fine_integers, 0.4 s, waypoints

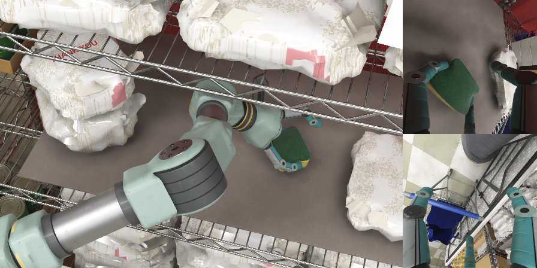R 447 69 231, 0 0 -100, 0 100 0, 142, tips 0 -82 147, 71 41 147, -71 41 147. L 456 748 42, 65 39 -65, 55 34 76, 89, tips 0 53 147, 46 -26 146, -45 -26 146. Camera 530 -162 1080, -19 63 -75, 96 29 0
44724,6883,23074,-3,-31394,12,14210,0,-8181,14669,7068,4080,14675,-7069,4078,14675,45612,74758,4165,12351,22067,10130,8928,0,5260,14667,4606,-2597,14628,-4534,-2637,14609

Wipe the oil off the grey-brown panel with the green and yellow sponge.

44729,6914,23063,-3,-31399,6,14210,0,-8180,14669,7067,4079,14675,-7068,4078,14675,44783,75956,4085,12311,22023,10234,7431,0,5217,14694,4252,-2622,14725,-3991,-2618,14638
